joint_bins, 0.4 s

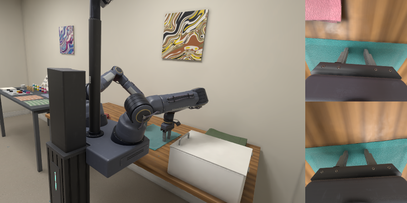R joints 24 73 43 93 -83 62 -27, 493 -118 18, 0 0 -100, -100 3 0, 51. L joints 12 67 26 91 -66 49 -37, 501 115 18, 0 0 -100, 100 -3 0, 48. Torso joints 592. Base. Camera -491 -676 550, 79 57 -23, 60 -80 8

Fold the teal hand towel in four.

127 130 127 127 127 127 128 108 128 130 127 127 127 127 128 111 128 128 128 128
